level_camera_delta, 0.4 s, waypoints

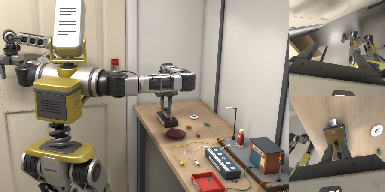R 118 774 1978, 0 100 0, 97 0 26, 28. L -643 601 1932, 0 100 0, 95 0 -32, 110. Base. Camera 846, 0 34 94, 100 -1 0

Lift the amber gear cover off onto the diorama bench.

R500500500500500500472 B500500500
